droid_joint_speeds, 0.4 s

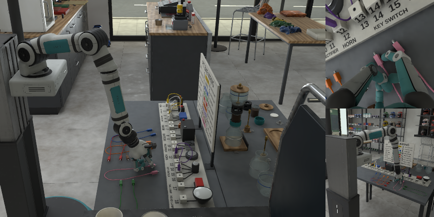R joints 28 69 99 -57 -22 -159, 603 -197 16, 50 9 -86, -85 -15 -50, 38, tips 0 28 100, 19 -6 146, 16 21 108, -16 21 108, -19 -6 147. Torso joints 861. Base. Camera 561 -1636 1022, 6 90 -44, 100 -6 2

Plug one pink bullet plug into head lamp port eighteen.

[-0.01, 0.02, -0.02, 0.01, 0.01, -0.01, 0.76, 0.000, 0.000, 0.000, 0.000, 0.000, 0.000, 0.000, 0.000, 0.000, 0.000, 0.000, 0.000, 0.000, 0.000, 0.000, 0.000, 0.000, 0.000, 0.000]
